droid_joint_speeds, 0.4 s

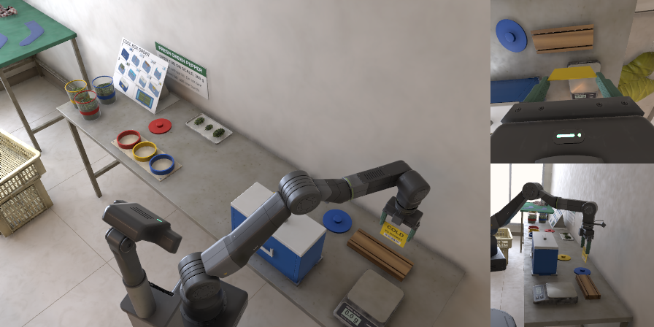R joints 45 56 33 0 90 -28, 507 -533 1077, 1 -1 -100, -29 -96 0, 92. Torso joints 481. Base. Camera -484 -436 2261, 63 31 -71, 44 -90 0

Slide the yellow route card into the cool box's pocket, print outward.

[-0.17, -0.73, 1.15, 0.05, -0.55, 0.16, 0.19, 0.000, 0.000, 0.000, 0.000]
